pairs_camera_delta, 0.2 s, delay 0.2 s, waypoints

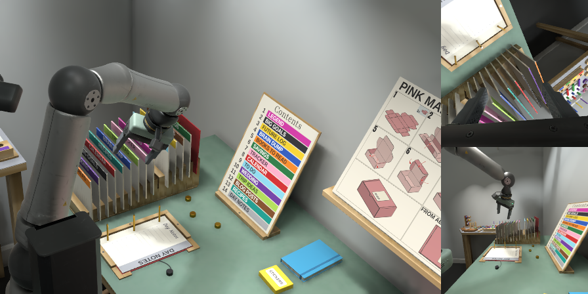R -226 17 1832, -52 59 62, -85 -30 -43, 80. Camera 1282, 6 -84 -54

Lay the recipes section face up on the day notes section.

position x=-41 y=-47 z=+53 rotation rx=-2.9 ry=-3.4 rz=-28.3
